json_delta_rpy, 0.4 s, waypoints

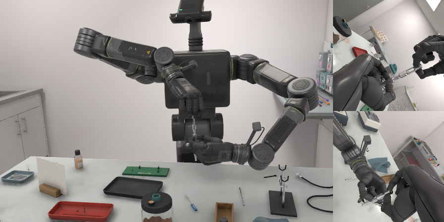R 447 -35 239, 7 7 -100, 82 57 10, 1, tips 18 34 106, 19 56 108, 6 44 66, -10 42 59, -21 41 54. L 437 -40 177, -65 -73 21, -75 67 2, 0, tips 18 -36 106, 19 -55 108, 7 -45 62, -11 -43 55, -23 -42 51. Base. Camera 1377 -72 502, -97 -5 -24, -4 100 -4

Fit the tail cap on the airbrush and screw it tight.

{"right": {"position": {"x": 0.0, "y": 0.0, "z": -2.0}, "rotation": {"roll": -0.2, "pitch": -0.6, "yaw": 0.0}, "grip": 0.00, "thumb": {"thumb_x": 0.1, "thumb_y": 2.3, "thumb_z": -1.2}, "index": {"index_x": 0.5, "index_y": -3.3, "index_z": -1.5}, "middle": {"middle_x": 0.0, "middle_y": 0.1, "middle_z": 0.0}, "ring": {"ring_x": -0.3, "ring_y": -0.6, "ring_z": 0.6}, "little": {"little_x": 0.5, "little_y": 0.0, "little_z": 0.0}}, "left": {"position": {"x": 0.1, "y": 0.1, "z": -0.3}, "rotation": {"roll": 0.1, "pitch": 0.0, "yaw": 0.0}, "thumb": {"thumb_x": 2.3, "thumb_y": -18.9, "thumb_z": -11.0}, "index": {"index_x": 5.1, "index_y": 20.4, "index_z": -18.0}, "middle": {"middle_x": 0.0, "middle_y": 0.0, "middle_z": -0.5}, "ring": {"ring_x": 0.5, "ring_y": -0.2, "ring_z": 0.4}, "little": {"little_x": 0.9, "little_y": 0.3, "little_z": -0.7}}}
